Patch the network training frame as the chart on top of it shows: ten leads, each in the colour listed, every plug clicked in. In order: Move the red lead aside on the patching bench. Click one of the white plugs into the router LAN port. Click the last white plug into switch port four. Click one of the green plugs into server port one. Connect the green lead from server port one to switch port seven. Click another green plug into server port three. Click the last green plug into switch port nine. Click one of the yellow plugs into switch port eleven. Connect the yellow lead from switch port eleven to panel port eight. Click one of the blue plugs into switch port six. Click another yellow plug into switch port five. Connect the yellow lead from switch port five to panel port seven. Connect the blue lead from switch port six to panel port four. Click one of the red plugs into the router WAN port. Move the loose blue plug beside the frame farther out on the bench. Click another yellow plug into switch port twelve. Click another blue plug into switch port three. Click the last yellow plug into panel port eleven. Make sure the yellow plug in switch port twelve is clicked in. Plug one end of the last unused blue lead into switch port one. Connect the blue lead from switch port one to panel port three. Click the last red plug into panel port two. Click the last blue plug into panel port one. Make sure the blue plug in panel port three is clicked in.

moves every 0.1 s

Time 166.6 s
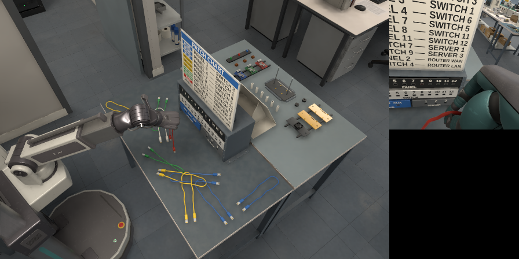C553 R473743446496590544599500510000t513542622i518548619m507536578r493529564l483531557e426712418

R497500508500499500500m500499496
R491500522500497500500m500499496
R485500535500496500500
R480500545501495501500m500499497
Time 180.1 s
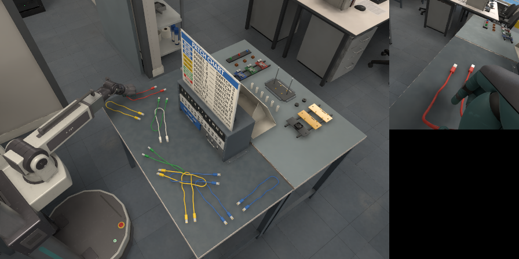C553 R396824565482595527584500554022t515519622i515576623m506536587r491531578l482532570e370778513

R526492462495505499500t500489500i500511500
R532502452493506498500t500489500i500510499
R534505449492507497500t500493500
R535506449492507497500i500503500
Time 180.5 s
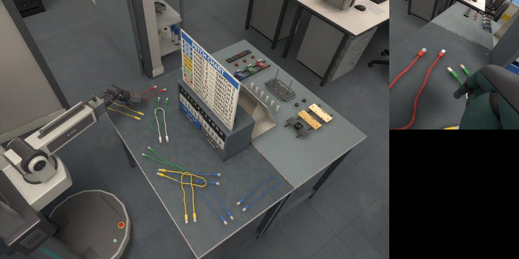C553 R410825544487597519589503546039t515508622i515587622m506536587r491531578l482532570e376775500

R535506450492507497500
R534505449492507497500
R534505449492508497500
R534505449492508496500
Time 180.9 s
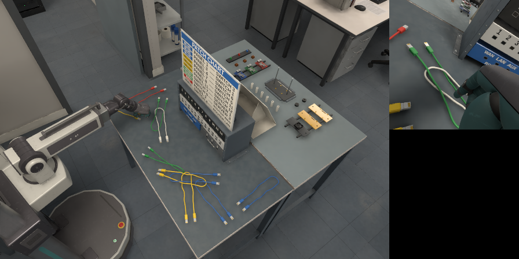C553 R424827521493599510593503535040t515507622i515588622m506536587r491531578l482532570e384775487

R534505449492507496500
R533504449492507496500
R533504449491508496500
R532504452492508497500
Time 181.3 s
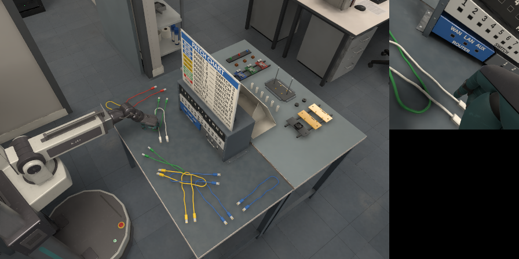C553 R437828501498600501597502526040t515507622i515588622m506536587r491531578l482532570e392776475

R528504458493507497500
R520503469494505497500
R510502485
hold
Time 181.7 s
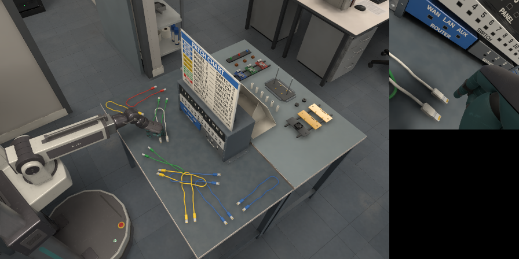C553 R446829487501600494598500519040t515507622i515588622m506536587r491531578l482532570e397777469

hold
hold
hold
R507508505t500501500i500499500
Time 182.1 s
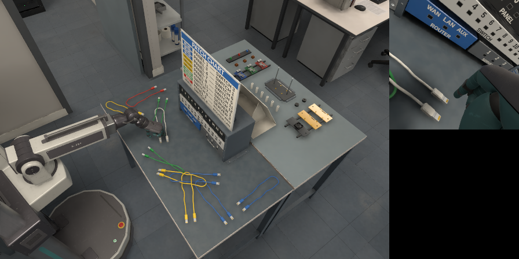C553 R446830488501600493598500519040t515507622i515588622m506536587r491531578l482532570e397777469

R514516509500499500500t500504500i500496500
R516519511t501514499i501486501m500499497r500499496l501499498
R515519510t499500500i500499500m500501500r500500499l500500501
R511521507t499497500i499504500m500500501
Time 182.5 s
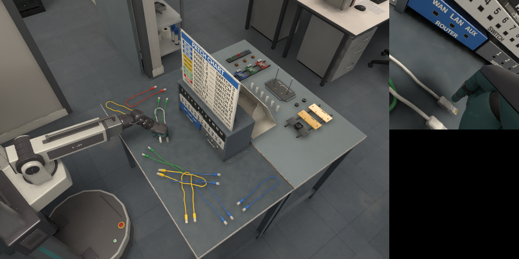C553 R452837492501600493598500520027t516515622i516579623m506536585r491531577l482532569e404784473

R507522504r500500501
R503515502t500497500
R501507501
hold
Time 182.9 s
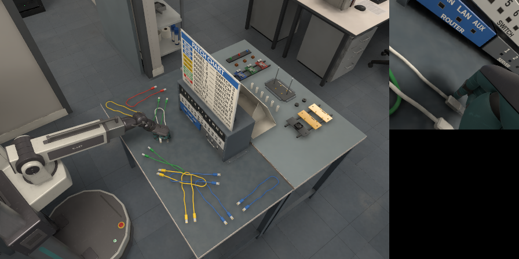C553 R453844493501600493598500520037t515509622i515586623m506536587r491531578l482532570e405789474

hold
Rt500501500i500498500
R501501500t500504500i500494500
Rt500508500i500491500
Rt500511500i500490500
hold
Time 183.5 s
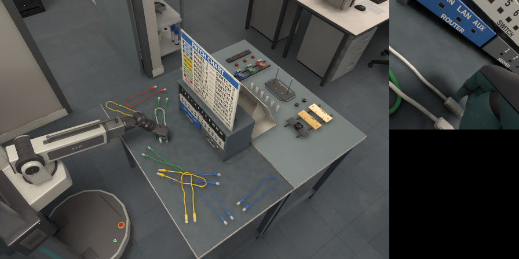C553 R453844493501600493598500520029t515513622i515578623m506536587r491531578l482532570e405789474

Rt500508500i500494500
Rt501507500
Rt501508500i500497500
Rt501500499i500499500m500500499
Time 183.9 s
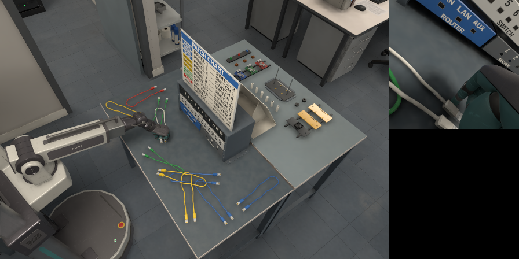C553 R453844493501600493598500520021t515518623i515572623m506536587r491531578l482532570e405789474

Rt501511497i501487498m500499497r500499497l501500498
Rt502523493i503475494m500498496r500499496l501499496
Rt503530490i505469490m500498496r500499496l502499496
Rm500498496r500499496l502499496
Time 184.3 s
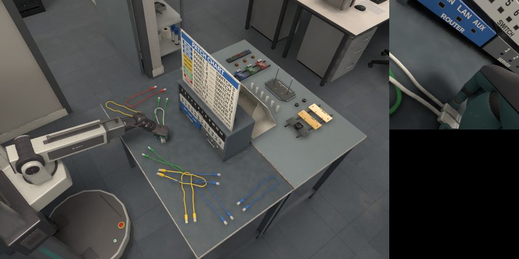C553 R453844493501600493598500520009t515525620i516563622m506535584r492530576l482532567e405789474

Rt503526491i505475491m500498496r500499496l502500496
Ri505474491m500499496r500499496l501499496
Rt503525491i505475491m500499496r500499496l501499496
Rt500499501i500509501m500503505r500501503l499501506
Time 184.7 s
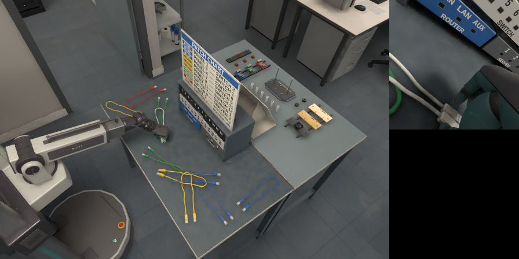C553 R453844493501600493598500520007t515525621i516562622m506533579r492529571l484530561e405789474

Rt500499502i499511501l499502508
Ri500511501
Ri500505500m500501503r500501503l499501504
R500502500i500499500m500501502
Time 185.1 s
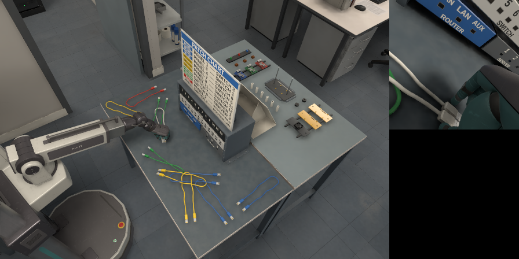C553 R453844493501600493598500520014t515526622i515573623m506536585r492531577l482532569e405789474

Ri500497500l500501502
hold
R501503500
Rt500497500
hold
Rt499497500
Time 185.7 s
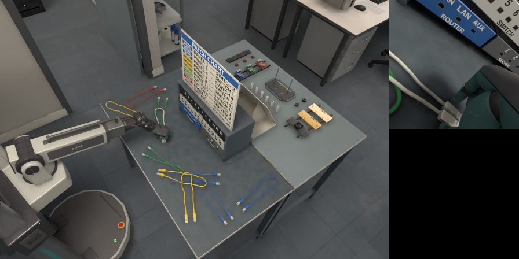C553 R453844493501600493598500520013t515526622i515570623m506537586r492531578l482533570e405789474

hold
Rt499497501
Rt500499501i500497500
Rt500503500i500494499
Rt500504500i500494499
hold
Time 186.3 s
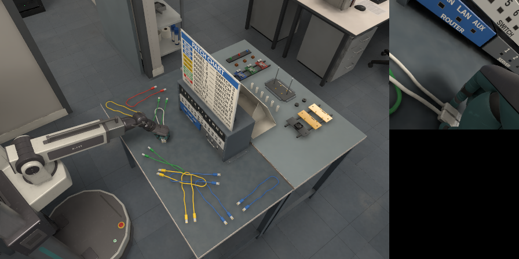C553 R453844493501600493598500520010t515526622i515567623m506537586r492531578l482533570e405789474

Rt500504499m500499500
Rt501511496i502489498m500498497r500499496l501499497
Rt502519494i503482496m500498496l501499496
Rt502521493i503481495m500498496r500499496l502499496
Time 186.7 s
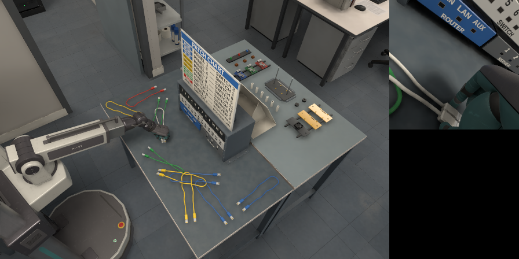C553 R453844493501600493598500520008t515527621i516565622m507535584r492531576l482532568e405789474

Rm500498496r500499496l502499496
Rm500498496r500499496l501499496
Rm500499496r500499496l501499496
Rm500499496r500499496l501499496
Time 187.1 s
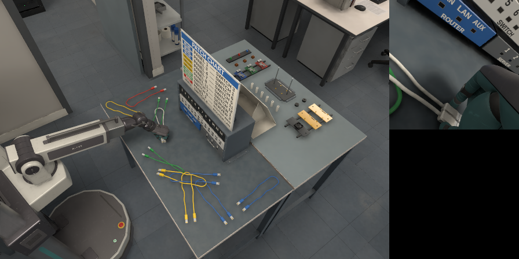C553 R453844493501600493598500520007t515527621i516564622m507533578r492529571l484530561e405789474

Rm500499496r500499496
Rm500499496r500499496l500500498
Rm500499496r500499496
Rm500499496r500500496l500501499
Rm500500497l500501499
Rm500500497r500500497l500501499
Rm500501498r499500497
Rm500501498
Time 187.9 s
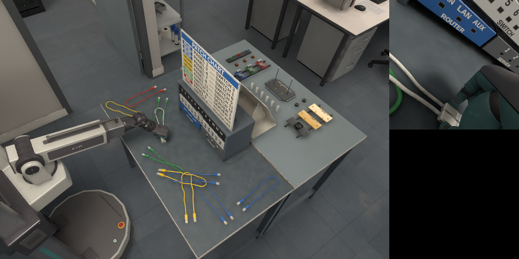C553 R453844493501600493598500520007t515527621i516564622m507533570r492528564l483531557e405789474

Rr500501498
Rr500501498
hold
hold
hold
hold
hold
hold
hold
Rt503520493
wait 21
R502499501
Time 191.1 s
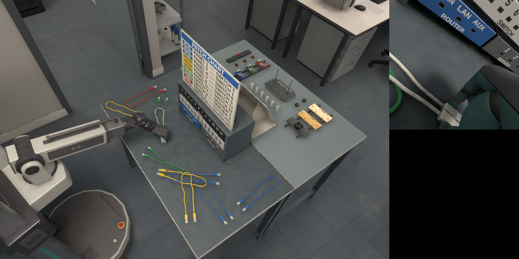C553 R453844493501600493598500520006t516527621i516564622m507533570r492529564l483531557e405789474

R502495501
R501488501t502520493
R500484500
R500488500
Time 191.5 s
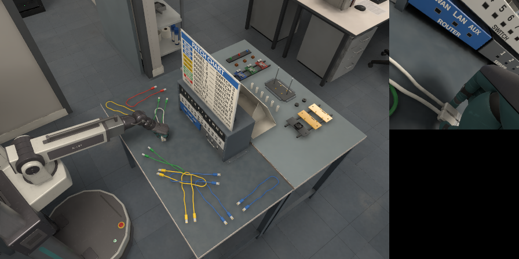C553 R453839493501600493598500520006t516528621i516565622m507533570r492529564l483531557e405785474

hold
hold
hold
hold
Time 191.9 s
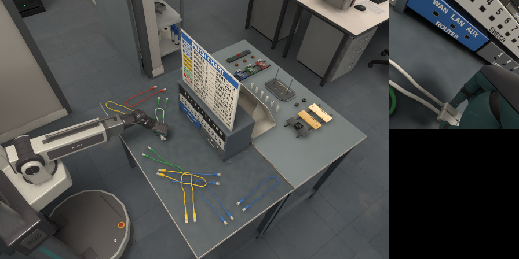C553 R453838493501600493598500520006t516528621i516565622m507533570r492529564l483531557e405784474

hold
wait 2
R502487493500496500500
R504474485500492500500
R504464480500490500500
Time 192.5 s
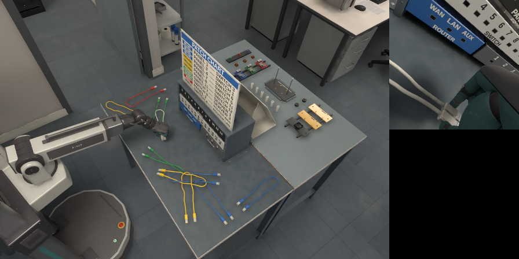C553 R454832490502600493597500525006t516528621i516565622m507533570r492529564l483531557e406780470

R503459479500488501500
R498455485501484501500i503481495
R491454492501480500500
R485455498500477500500
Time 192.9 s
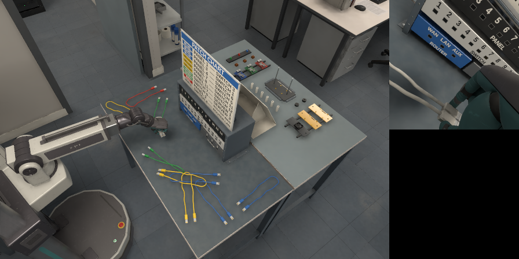C553 R453813483504600494588500548006t516528621i516565623m507533570r492529564l483531557e406764459

R481456503500475501500
R480457506500475501500
R480457506500475501500
R481460506500474501500
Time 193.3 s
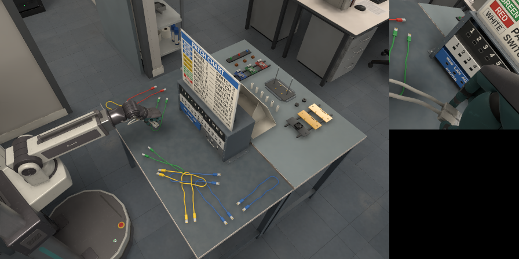C553 R444793484506600495564500577006t516528621i516565623m507533570r492529564l483531557e403748454

R482464507501474501500
R485474507501475501500
R489484508500475502500
R494493508500475502500
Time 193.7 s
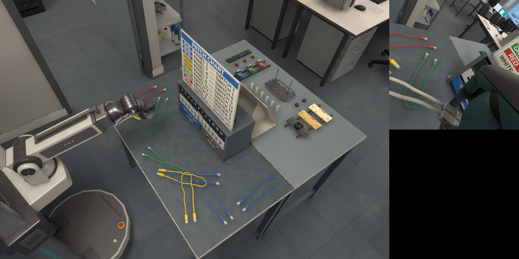C553 R437781487508600498530500595006t516528621i516565623m507533570r492529564l483531557e406738452

R499502508500476501500t502519494
R509517507500479501500
R520530506500484502500
R528537504500490501500
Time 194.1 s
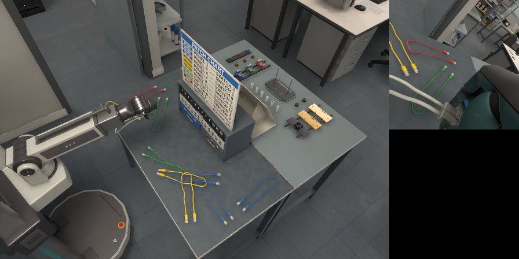C553 R440787490507600500499500600006t516528621i516566623m507533570r492529564l483531557e418743454

R531540503500495500500
R530541501500498500500
R528541501500498500500
R525542501
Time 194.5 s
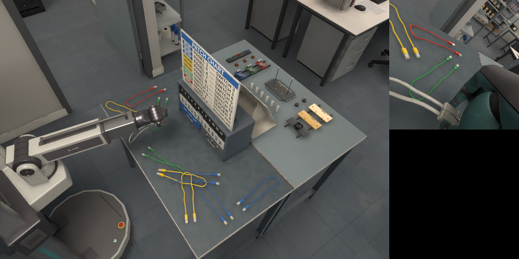C553 R453805491507600500493500600006t516528621i516566623m507533570r492529564l483531557e432758456

R524543501
R523544501
R522544501
R521545501
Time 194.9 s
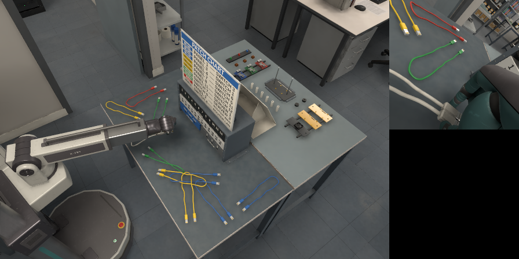C553 R463825491506600500493500600006t516528621i516566623m507533570r492529564l483531557e442774456

R520544501
R517539501
R512532501
R506519500
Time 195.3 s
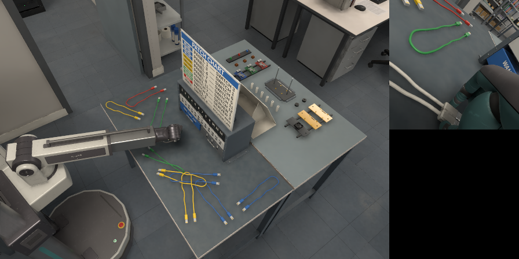C553 R471843491507600500493500600006t516528621i516566623m507533570r492529564l483531557e449789457

R502506500
hold
Rt502518494
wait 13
Rt502516494i502482495
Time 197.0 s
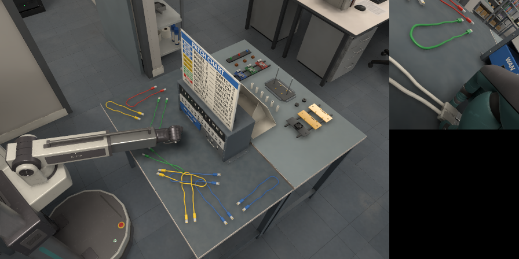C553 R471844491507600500493500600006t516529621i516566623m507533570r492529564l483531557e449790457

Rt501508498i501492498r500500499
Rt500499500i500501500r500500501l500500501
Rr499500500l499500500
Rr500500499l500500499
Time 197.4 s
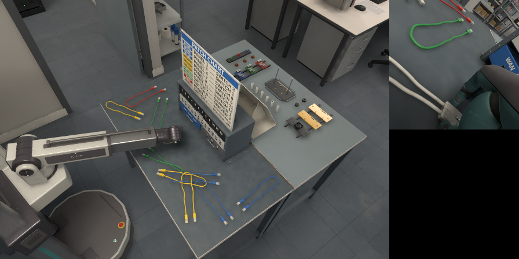C553 R471844491507600500493500600007t516528621i516569623m507533570r492529565l482531557e449790457

Rt500498500i500499500r500500499l501500500
Rt500497500i500501500l501500500
Rt500495500i500502500
hold
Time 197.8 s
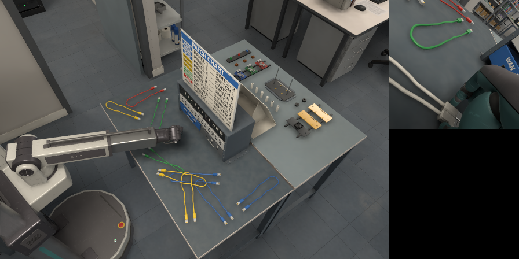C553 R471844491507600500493500600011t516525621i516569623m507533570r492529564l483531556e449790457

Rt500496501i500502500
Ri500502500
R500498501
R500494501
R501491500m500500504r500500503l500500502
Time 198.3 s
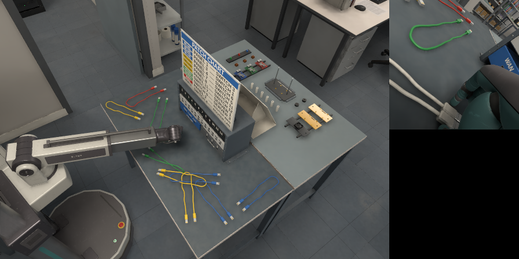C553 R471843491507600500493500600015t516522622i516571623m507533570r492529564l483531556e449789457

R501490500m500501505l500500508
R495492505t499500500i499501500m500502511r499501509l500501510
R487496510m500501506r499501506l500500505
R483499513m500501504l500500505
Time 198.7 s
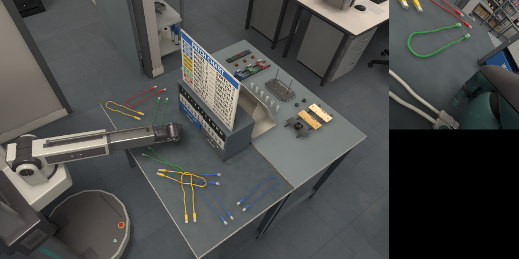C553 R468839493507600500493500600016t515522622i515572623m507534579r492529572l482531564e447786459

R483501513m499501506r500501503l500501506
R488505510r500501503
R495509505m500501505r500501503l501501502
R499510501m500501503r500501502l500501502
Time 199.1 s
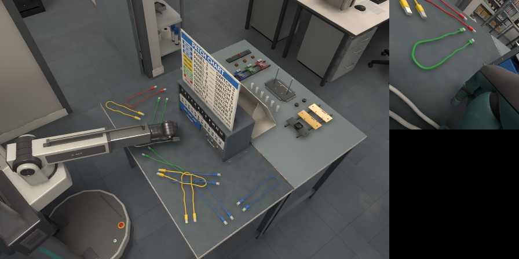C553 R463841497507600500493500600016t515522622i515572623m506535585r492531576l482532569e442788462

R501509500m500501502
R501506500m500501501
hold
R501502496
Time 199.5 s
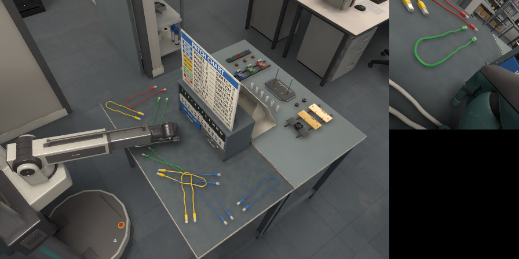C553 R463844497507600500493500600016t515523622i515572623m506536586r492532578l481532570e442790462

R501502490
R501501485
R502501484t500496501
R502500489
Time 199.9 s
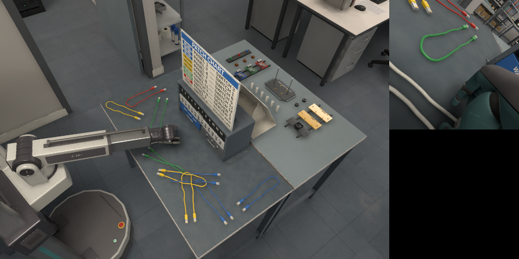C553 R464844492507600500493500600013t515526621i515572623m506536586r492532578l481532570e442790457

R501498495t500495502
R500491499t500495502
R500482500
R500484500t500501500
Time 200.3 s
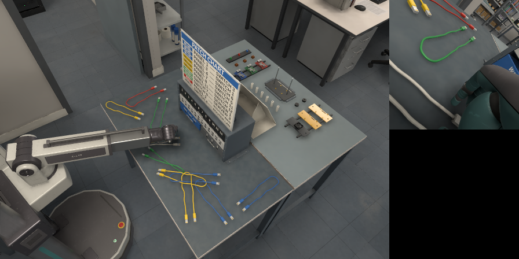C553 R464840490507600500493500600019t515520623i515572623m506536586r492532578l481532570e442786456

R501493501t500502499
R501499501
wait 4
R500500501
hold
hold
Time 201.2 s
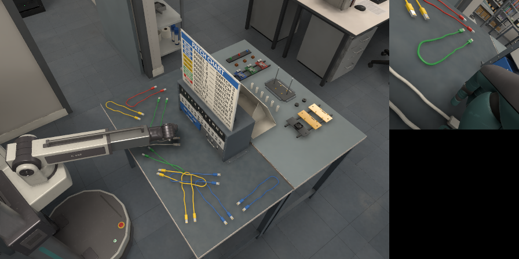C553 R464838490507600500493500600017t515522622i515572623m506536586r492532578l481532570e442785456

R499490501503511501500t500501500i500501500
R498480501505523501500t500504500i500497500
R497477501506532501500t500505500
R497478503507536502500i500496500
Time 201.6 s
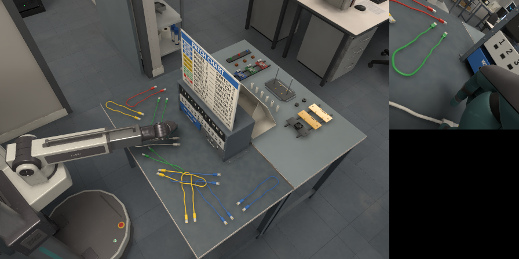C553 R463830491506600505530493595012t515526622i515570623m506536587r492532578l481532570e433780454

R498484503508538502500t500503499l501500500
R498491502508539502500t501510497i501491498m500499498r500499497l501500498
R497497502508539501500t500501500i500499500m500501500r499500500l501500501
R497501502508539501500t501506499i501493499m500500499r500499499l501500499
